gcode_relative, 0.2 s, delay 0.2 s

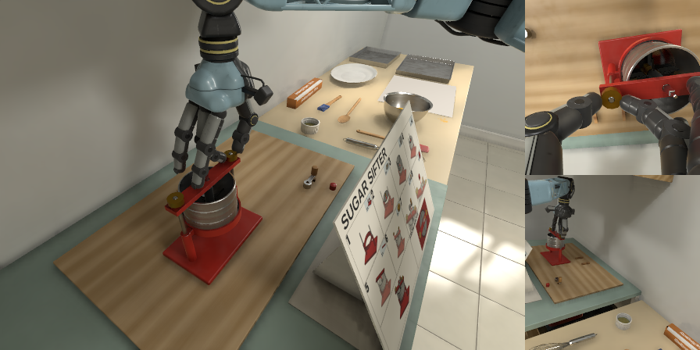R 707 -99 209, 0 0 -100, 22 98 0, 21, tips 0 -25 175, 30 98 176, 0 19 177, -30 95 176. Camera 432 249 510, 38 -67 -64, -87 -50 1

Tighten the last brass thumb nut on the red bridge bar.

G91 G1 X-0.1 Y-0.5 Z0.2 A0.0 B0.0 C0.0 S30.1
M100 (thumb) 0.0 -5.7 -0.1
M100 (index) 0.0 4.6 -2.5
M100 (middle) 0.0 6.6 -0.4
M100 (ring) 0.0 4.7 -2.3
